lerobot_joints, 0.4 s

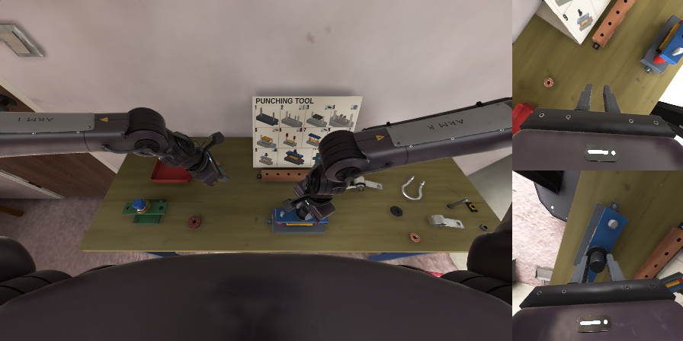R joints 110 42 -124 136 -65 -4 -121, 313 -155 120, 1 0 -100, 87 49 1, 33. L joints 112 53 -125 126 -43 -4 -82, 428 110 153, 21 -37 -90, -87 -49 0, 22. Torso joints 775. Base. Head 0 57. Camera 125 0 652, 54 0 -84, 0 -100 0
{"right_j1.pos": 110.3, "right_j2.pos": 42.2, "right_j3.pos": -124.5, "right_j4.pos": 135.9, "right_j5.pos": -64.9, "right_j6.pos": -4.2, "right_j7.pos": -121.3, "right_grip.pos": 30, "left_j1.pos": 111.8, "left_j2.pos": 53.4, "left_j3.pos": -125.4, "left_j4.pos": 126.2, "left_j5.pos": -43.3, "left_j6.pos": -3.7, "left_j7.pos": -82.4, "left_grip.pos": 20, "t1.pos": 774.6, "forward.pos": 0.0, "left.pos": 0.0, "turn_left.pos": 0.0, "pan.pos": 0.0, "tilt.pos": 57.0}

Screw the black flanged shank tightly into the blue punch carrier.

{"right_j1.pos": 112.1, "right_j2.pos": 41.4, "right_j3.pos": -126.5, "right_j4.pos": 135.8, "right_j5.pos": -63.0, "right_j6.pos": -3.3, "right_j7.pos": -160.3, "right_grip.pos": 30, "left_j1.pos": 111.8, "left_j2.pos": 53.4, "left_j3.pos": -125.4, "left_j4.pos": 126.2, "left_j5.pos": -43.3, "left_j6.pos": -3.7, "left_j7.pos": -82.4, "left_grip.pos": 20, "t1.pos": 774.6, "forward.pos": 0.0, "left.pos": -0.1, "turn_left.pos": 0.0, "pan.pos": 0.1, "tilt.pos": 56.9}
